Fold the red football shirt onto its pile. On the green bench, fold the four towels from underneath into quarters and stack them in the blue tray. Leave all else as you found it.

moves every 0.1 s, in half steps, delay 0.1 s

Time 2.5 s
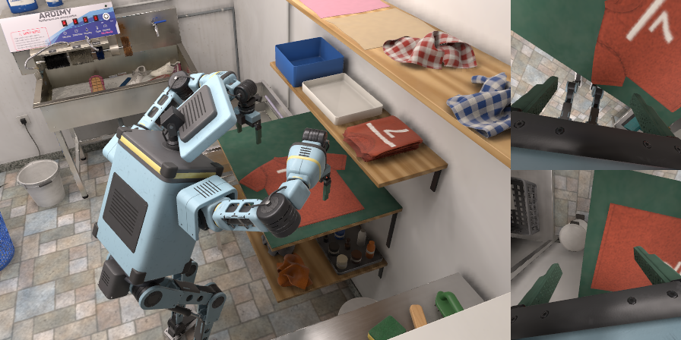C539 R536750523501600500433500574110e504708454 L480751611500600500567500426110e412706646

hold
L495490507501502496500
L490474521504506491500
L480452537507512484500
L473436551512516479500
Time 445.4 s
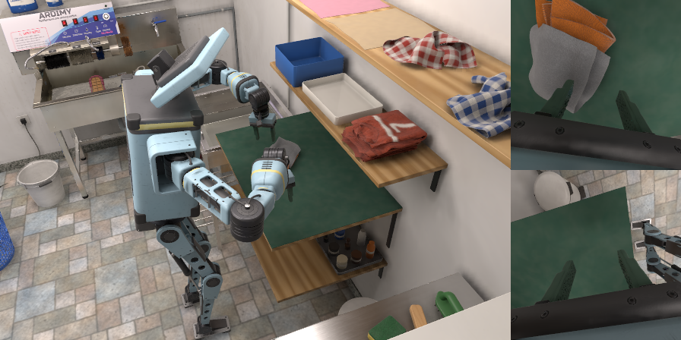C539 R508771533509600503406509469065e484713457 L496777644510600500406509532066e441719702

R501494594500480498500 L470482558503476487500
R499496595500480498503 L470486556503476487505
R499494595500478498500 L473490553501476485500
R499496595498478498500 L478498550497478486504
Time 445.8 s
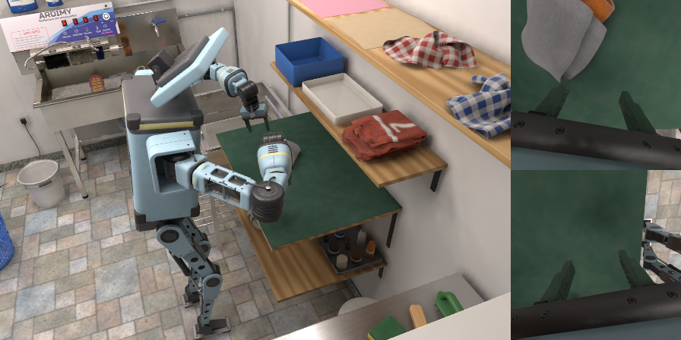C539 R508770553509600503411510455068e498712475 L489773656520598506403519515075e428717711

R501498594498480498500 L482502549497478486500
R503500594500480498504e531496593 L484504549496478484505
R503504594500480500500e525496591 L484506549496478484500
R505506593500480502500 L484506549496478484504
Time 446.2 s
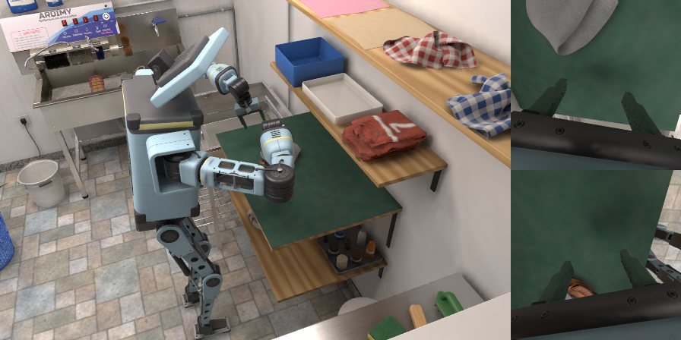C539 R509769574510599503420509441072e507713495 L485773667530595508405530498084e414717717

R507510593500480502500 L484506549496478484500
R507514593500478502503 L486504546498478484500
R509514592500478502500 L488504538499482488500
R509514592500480502500 L492502526498488492500
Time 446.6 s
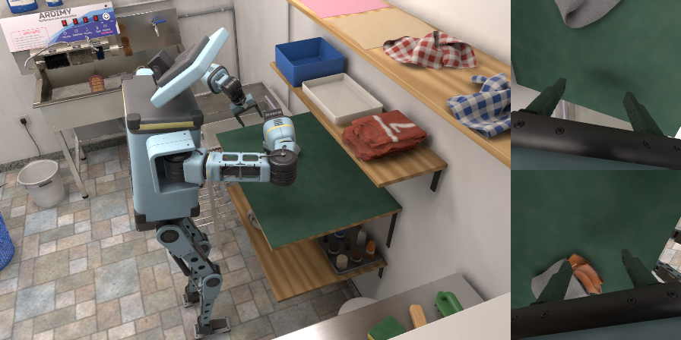C539 R510772594507600504430508429075e510714515 L482774678539591511410541482088e401717720

R509514592500480502500 L495502513499494496500
R509514592500478502504 L499500504500498498503
R510516590500478502500e479504589
R510520588500480502500e471504591
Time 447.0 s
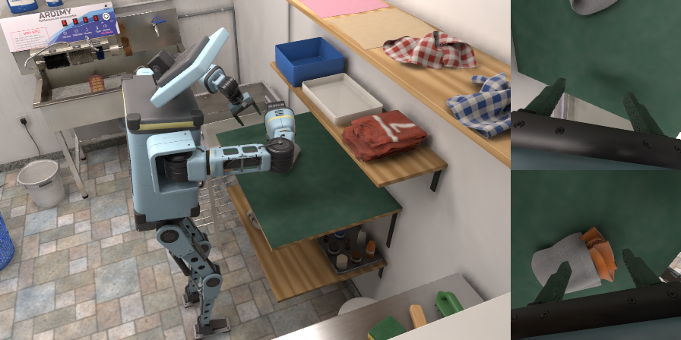C539 R512775614505600504442506419079e508716535 L480774681542590513413544476091e397717720

R509524584498482502500e465510592
R507530576497482505500e457514592
R506538554495488505500e459518575
R507534531494494501500e469516552
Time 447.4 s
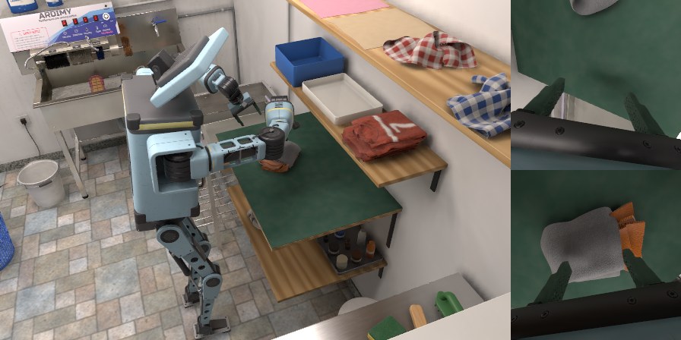C539 R514780632501600503454503411079e500719555 L481774681542590513413544476091e397717720

R505534511496496501500e481518527
R502526502
R504526499
R500536500
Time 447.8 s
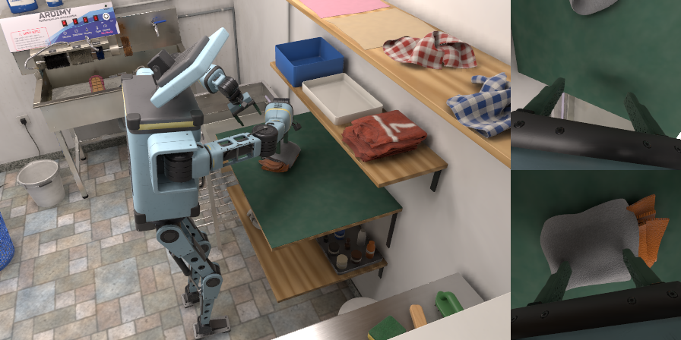C539 R515787636499600500458500409079e496722563 L481774681542590513413544476091e397717720

R498532500
R500522500
R502514498
hold
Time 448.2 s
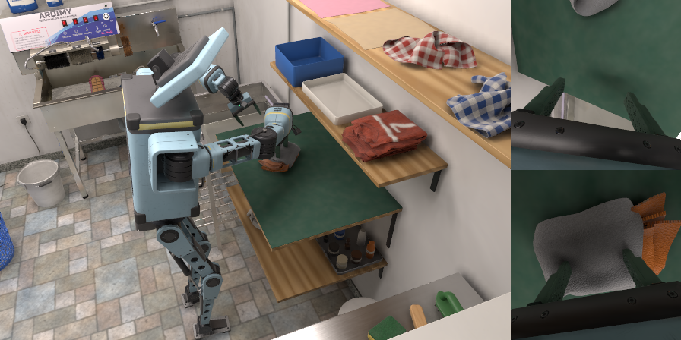C539 R515793637500600500458500409079e495725563 L481774681542590513413544476091e397717720

hold
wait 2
L502500502
hold
hold
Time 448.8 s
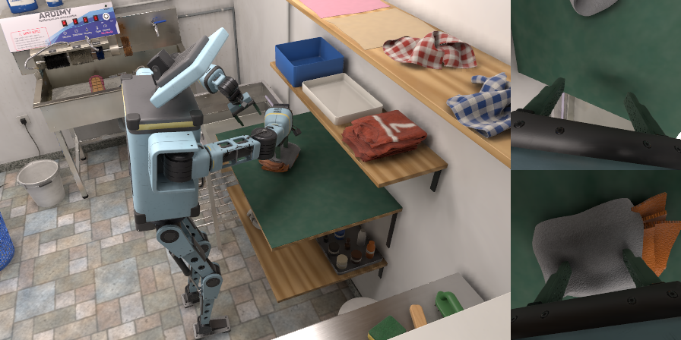C539 R515793636500600501458501409079e495725563 L481774681542590513413544476091e397717720

hold
R500506498498496500500
R499506494498490500500
R498506490498484500500
R497504488498478500500
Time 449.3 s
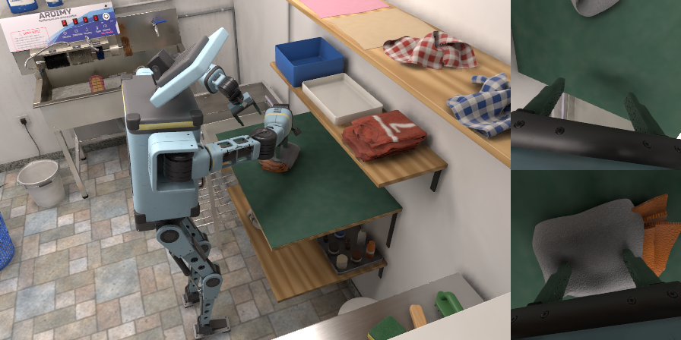C539 R514793636500600501461500408079e495725563 L481774681542590513413544476091e397717720

R495504487498474500500
R495504487498474500500
R495504487498474500500
R495502487498474500500
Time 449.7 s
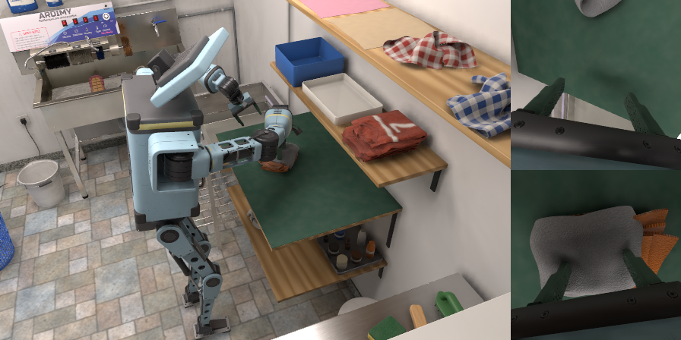C539 R514793634500600501477501403079e496726560 L481774681542590513413544476091e397717720

R495502487498474500500
R495504487498474502500e508494488
R493504487498474502500
R493502487498474500500
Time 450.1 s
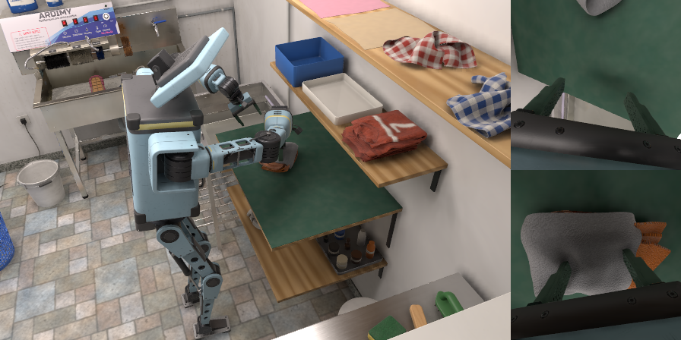C539 R513793632500600501496501400079e498725558 L481774681542590513413544476091e397717720

R493502487498474500500
R495502487498474500500
R495502487498474500500
R495502489498474502500
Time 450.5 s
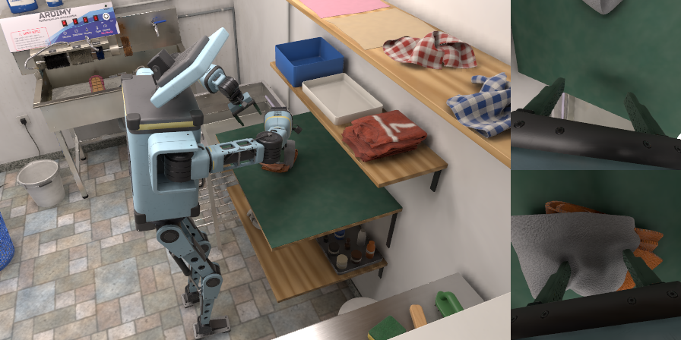C539 R512793630500600501514501401079e499725555 L481774681542590513413544476091e397717720

R495502489498478502500
R496502491498484500500
R497502495
hold
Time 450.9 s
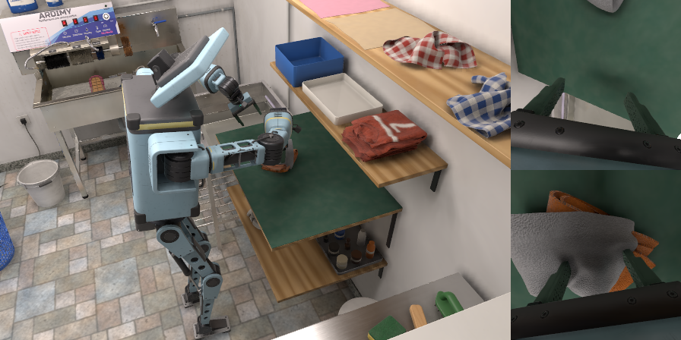C539 R511793628500600501529501404079e500725553 L481774681542590513413544476091e397717720

hold
R500502500498504500500
R500502502498510500500
R501502504498516500500
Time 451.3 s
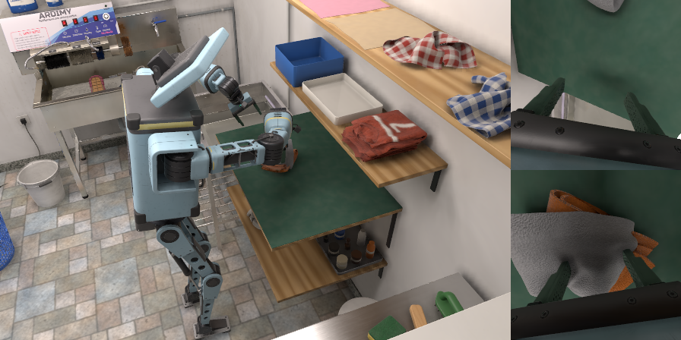C539 R511793629500600501528500404079e500725553 L481774681542590513413544476091e397717720

R504502507500522500500
R506502509500526500500
R507502511500526500500
R507502511500526500500
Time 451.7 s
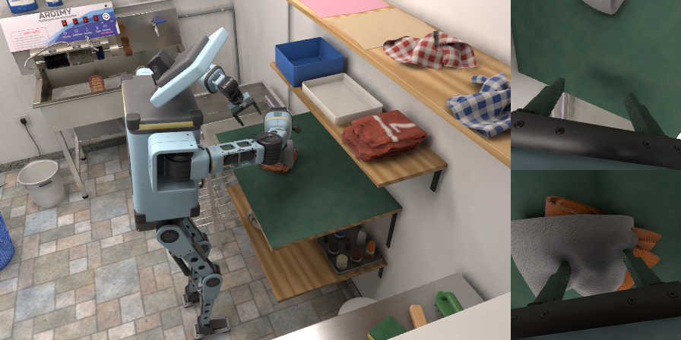C539 R511793630500600500514500401079e499725555 L481774681542590513413544476091e397717720

R506502509500526498500
R506500509500526498500
R507500511500526500500
R507502511498526500500e491494516
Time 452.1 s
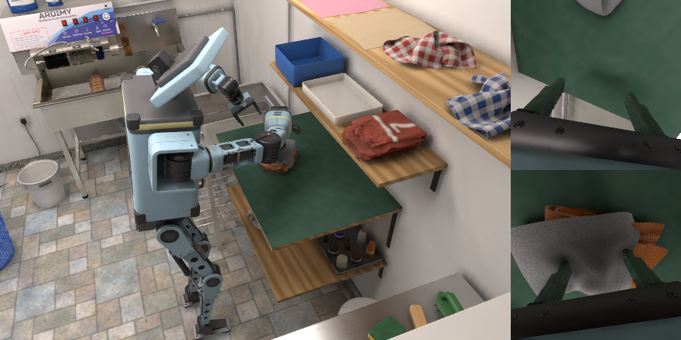C539 R512793632500600501496501400079e498725557 L481774681542590513413544476091e397717720

R506502509498526500500
R507500511500526498500
R506502509500526498500
R506502509500526500500
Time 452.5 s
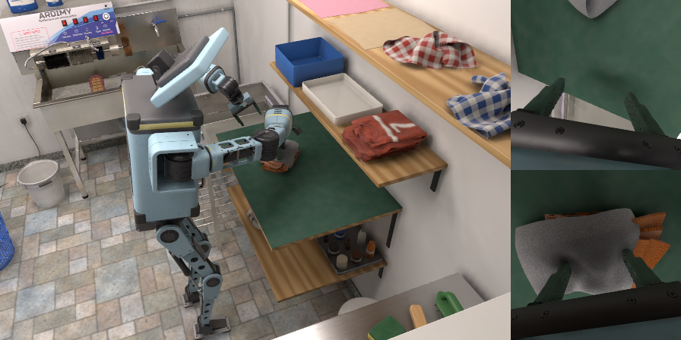C539 R513793634500600500477500403079e497725560 L481774681542590513413544476091e397717720

R506502509500526500500
R504502509500520500500
R503502505500514500500
R503502503500508500500
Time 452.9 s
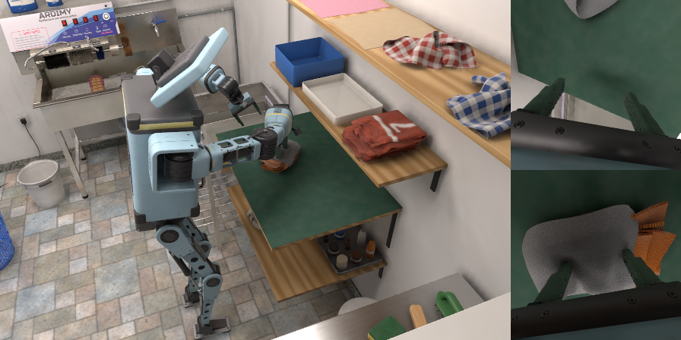C539 R514793636500600500461500408079e495725563 L481774681542590513413544476091e397717720

hold
R500502500
hold
R500500500
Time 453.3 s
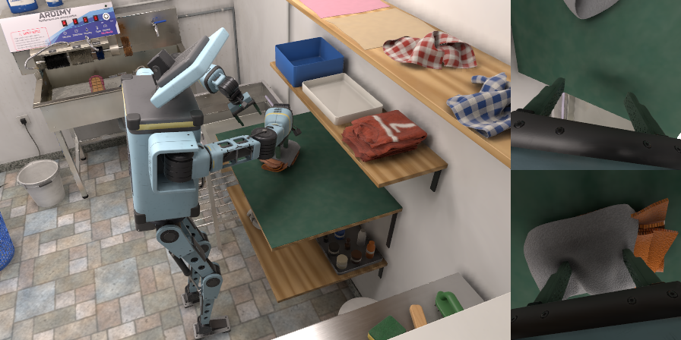C539 R515793636499600500457500409079e495725563 L481774681542590513413544476091e397717720

R500486500
R499468496502500498500
R497454478503504497500
R494446454503508497500
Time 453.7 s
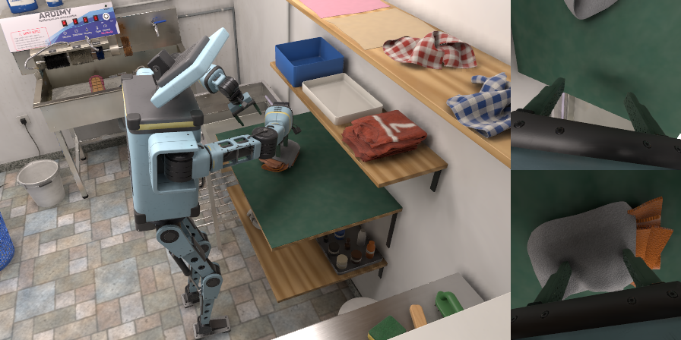C539 R514790636500600501458501409079e496724562 L481774681542590513413544476091e397717720

R491448434505512497500e547468416
R489454425505516497497
R488462419505518497500
R487466413505518497500 L500502500
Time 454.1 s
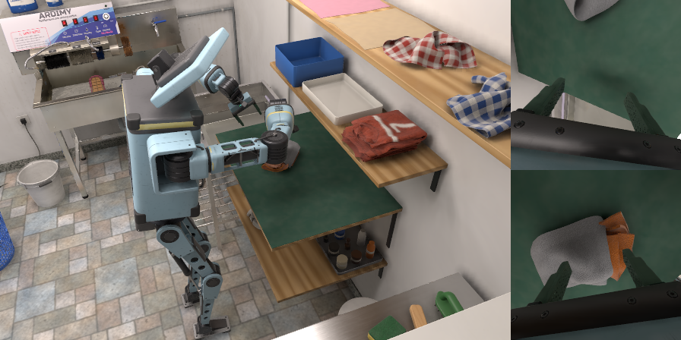C539 R513779624504600505450506414079e505718545 L481774681542590513413544476091e397717720

R488472410503518497500
R490476408503520497500
R491482406502522500500e508486408
R495488405500524500497
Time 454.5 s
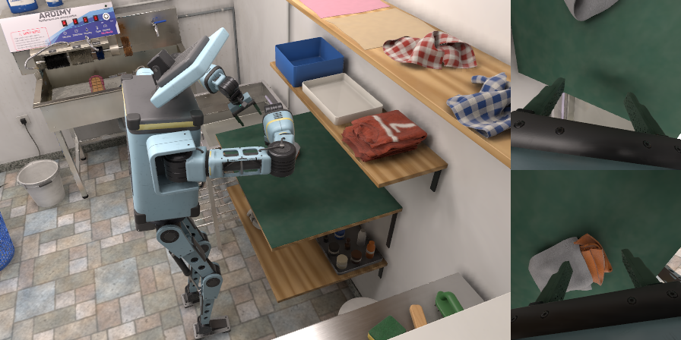C539 R510772605508599508439511422076e510715524 L481774681542590513413544476091e397717720

R495494403498524500500
R496496402498524502500
R496496402498524502500
R496496402498524500500
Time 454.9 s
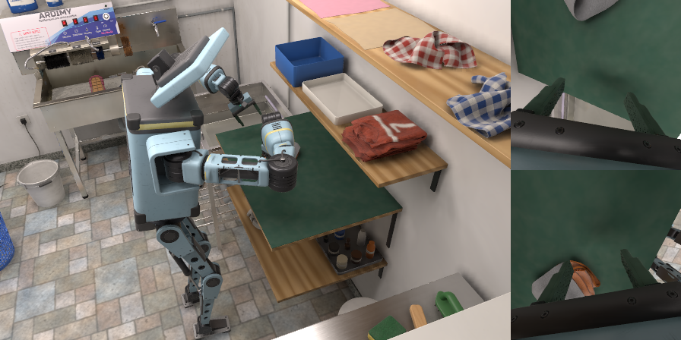C539 R509770584509599507426511434073e509714504 L481774681542590513413544476091e397717720

R496496402498524500500
R498498402498524500495e465490409
R501500403500522500500e459490409
R501500405500520502496
